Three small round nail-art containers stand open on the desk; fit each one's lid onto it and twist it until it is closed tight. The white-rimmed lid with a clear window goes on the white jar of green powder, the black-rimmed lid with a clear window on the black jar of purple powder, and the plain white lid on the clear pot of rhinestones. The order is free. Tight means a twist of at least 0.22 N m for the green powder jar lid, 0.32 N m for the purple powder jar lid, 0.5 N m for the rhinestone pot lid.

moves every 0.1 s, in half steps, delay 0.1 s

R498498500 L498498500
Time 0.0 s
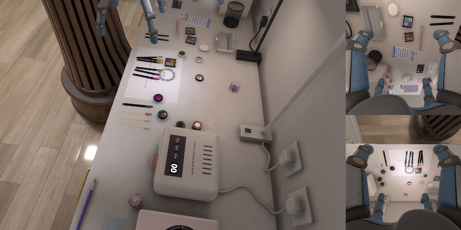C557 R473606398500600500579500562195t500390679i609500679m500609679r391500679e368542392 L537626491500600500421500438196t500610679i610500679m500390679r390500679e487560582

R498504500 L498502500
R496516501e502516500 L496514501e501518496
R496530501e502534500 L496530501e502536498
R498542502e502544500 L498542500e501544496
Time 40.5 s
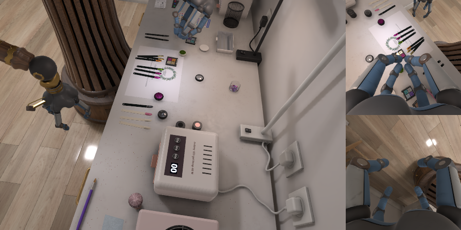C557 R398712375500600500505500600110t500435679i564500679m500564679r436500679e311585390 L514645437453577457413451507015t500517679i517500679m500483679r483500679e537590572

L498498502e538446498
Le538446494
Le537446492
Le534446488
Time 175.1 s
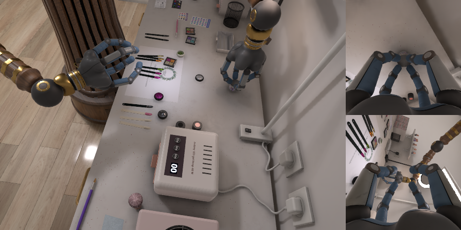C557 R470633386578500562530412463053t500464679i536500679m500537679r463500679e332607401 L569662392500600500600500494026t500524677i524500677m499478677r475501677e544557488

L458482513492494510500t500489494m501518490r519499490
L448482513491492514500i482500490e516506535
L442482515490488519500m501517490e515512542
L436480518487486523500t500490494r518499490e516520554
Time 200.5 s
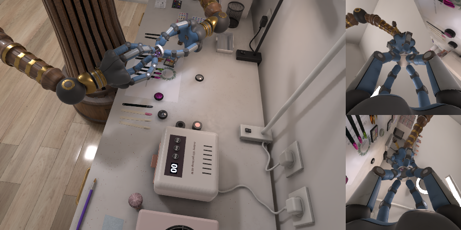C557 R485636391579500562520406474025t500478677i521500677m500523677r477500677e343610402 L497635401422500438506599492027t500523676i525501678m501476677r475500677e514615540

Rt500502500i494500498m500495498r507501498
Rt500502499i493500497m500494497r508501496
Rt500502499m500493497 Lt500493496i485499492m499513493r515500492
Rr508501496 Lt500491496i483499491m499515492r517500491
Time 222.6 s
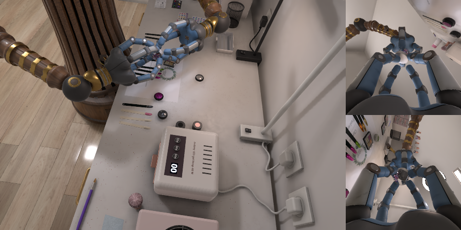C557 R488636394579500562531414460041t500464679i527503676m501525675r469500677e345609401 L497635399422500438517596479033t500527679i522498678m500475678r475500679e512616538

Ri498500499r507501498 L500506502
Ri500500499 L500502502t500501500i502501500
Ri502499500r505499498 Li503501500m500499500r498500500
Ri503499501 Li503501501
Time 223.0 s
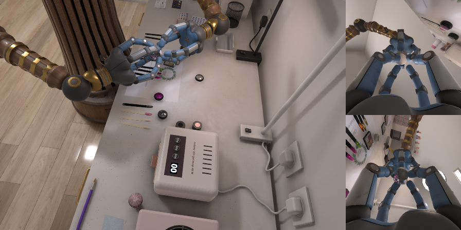C557 R488636394579500562531414460043t500464679i526504675m500526676r473501676e345609401 L497637399422500438517596479031t500525678i524499678m500475678r475500679e512616538

Ri504499501r503498498 Li503501501
Ri505500502
Rt500502499i505500502
Rr500498500
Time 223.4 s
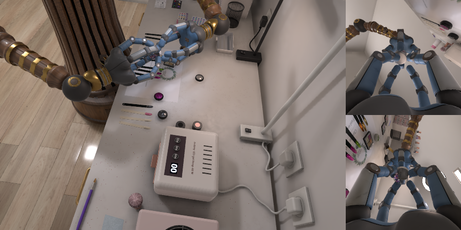C557 R488636394579500561531414460044t500463679i530503676m500526676r476501675e345609401 L497637399422500438517596479033t500526679i526500678m500474678r473500679e512616538

Rt500503499r500497500
Rr499497500
Rr499497500 Li501501501
hold
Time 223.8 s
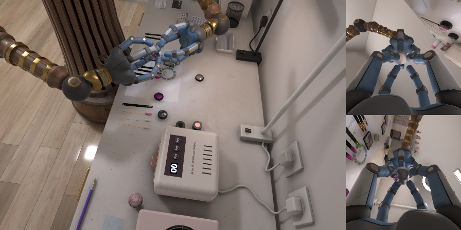C557 R488636394579500561531414460043t500464679i533503678m500526676r475501675e345609401 L497637399422500438517596479033t500526679i527500679m500474678r473500679e512616538

Rr500498500
Rt500503499r501498500
hold
Rt500501500i499497501m500503503r494499503
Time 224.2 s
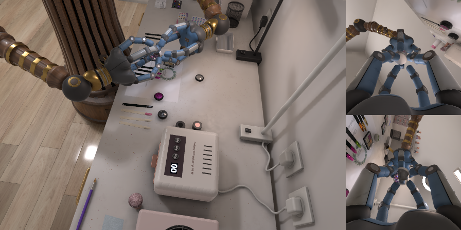C557 R488636394579500561531414460043t500464679i533503678m500526676r473500676e345609401 L497637399422500438517596479033t500526679i527500679m500474678r473500679e512616538

Ri493497501m500501503r494500503
Rt500499500i497497501 Li500499500
Ri495499500m500497501 Li500499500
Rt500502499i498500499m500498499r502500499 Li499499499
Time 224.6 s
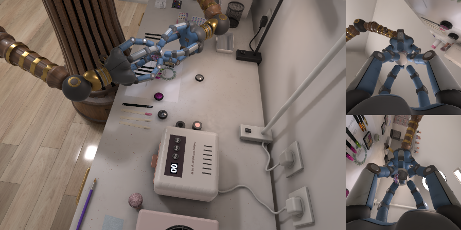C557 R488636394579500561531414460044t500465679i529500679m500528679r467500679e345609401 L497637399422500438517596479033t500526679i527501679m500474678r473500679e512616538

Rt500505498i494500497m500495497r506500497
Rt500502500i498500500m500499500r503500500
Rt500499500m500500501r500500501
Rt500502500i496500499m500496499r504499499
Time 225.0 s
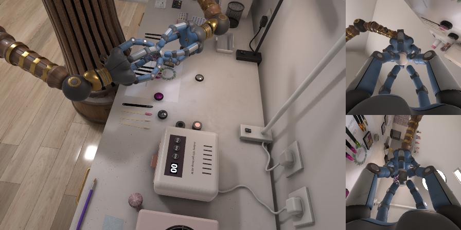C557 R488636394579500561531414460038t500466678i527500678m500524677r469500678e345609401 L497637399422500438517596479033t500526679i526500678m500474678r473500679e512616538

Rt500503499
Rt500504499i495500498m500495498r506500498
Rr505500498
Ri495499498
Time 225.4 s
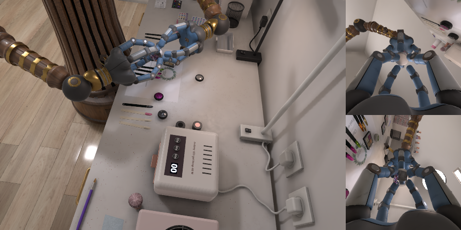C557 R488636394579500561531414460036t500467678i526501678m500522677r469500678e345609401 L497637399422500438517596479033t500526679i526500678m500474678r473500679e512616538

hold
hold
hold
hold
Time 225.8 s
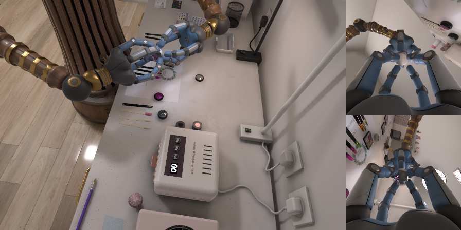C557 R488636394579500561531414460036t500467678i525500678m500522677r469501678e345609401 L497637399422500438517596479033t500526679i526500678m500474678r473500679e512616538

hold
L499498506502496498500t500502500i502500500m500498500r499500500
L498498509503492497500t500507500i507500500m500493500r494500500
L494498511503490495500r494500500
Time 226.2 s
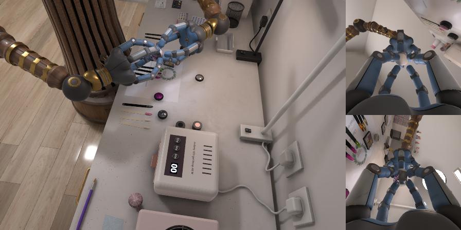C557 R488636394579500561531414460036t500467678i525500678m500522677r469501678e345609401 L497637400422501437518596479034t500527679i526500678m500473678r473500679e512616539

L492498510503488495500
L491496508503488495500
L491496506503490495500
L492498502
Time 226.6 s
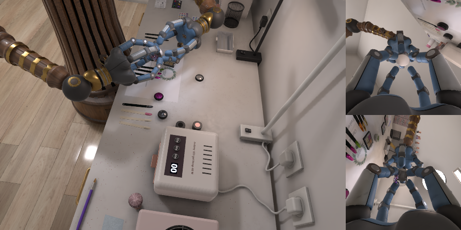C557 R488636394579500561531414460036t500467678i525500678m500522677r469501678e345609401 L496637401428505430523596484047t500533679i533500678m500467678r467500679e506620546

L496498499500498500500
Ri495500498r504498499
L498500500
hold
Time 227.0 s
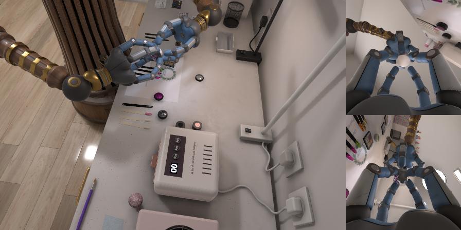C557 R488636394579500561531414460036t500467678i525500678m500522677r469500678e345609401 L495637401430506428524596485047t500533679i533500678m500467678r467500679e504621547

hold
hold
hold
hold
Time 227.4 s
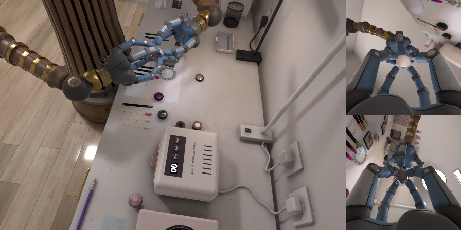C557 R488636394579500561531414460036t500467678i525500678m500522677r469500679e345609401 L495637401430506429524596485047t500533679i533500678m500467678r467500679e504621547

L497496503502498498500
L497496503503498495500
L497496503505496495500
L498496500
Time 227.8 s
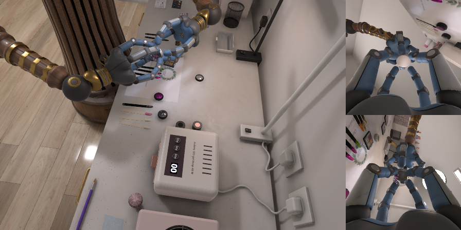C557 R488636394579500561531414460036t500467678i525500678m500522677r469500679e345609401 L495637401431508428526596486047t500533679i533500678m500467678r467500679e504621548

L498496500502498498500
Ri496499499r505500498
hold
hold
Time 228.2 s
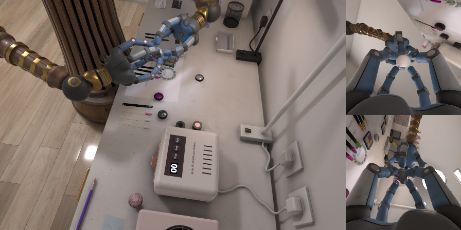C557 R488636394579500561531414460036t500467678i525500678m500522677r469500679e345609401 L495636400433511427528595489047t500533679i533500678m500467678r467500679e504621549

Lt500499500i499500500m500501500r502500500
Lt500493500i494500500m500506500r505500500
Lt500490500i490500500m500510500
Lt500495500i496500500m500504500r505500500
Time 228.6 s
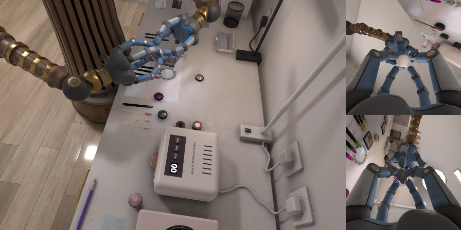C557 R488636394579500561531414460036t500467678i525500679m500522677r469500678e345609401 L495636400433511427528595489044t500531679i532500679m500468678r469500679e504621549

Lt500501500i501500500m500505500r505500500
Lt500498499i497500499m500502499r501500499
Lt500494498i492500497m500506497r505500497
Lt500493497i490500496m500508496r506500496
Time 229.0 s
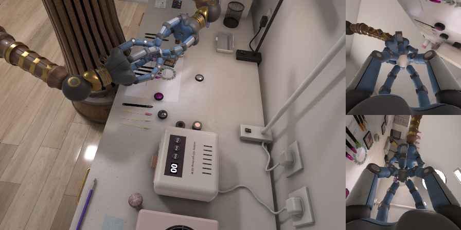C557 R488636394579500561531414460036t500467678i525500679m500522677r469501678e345609401 L495636401433511427528595489035t500528679i529500679m500473679r474500679e504621549

Lt500495498m500507497
Lr504500498
Lt500496498i493500497m500505498r505500498
Lt500495498i492500496m500506497r506500497
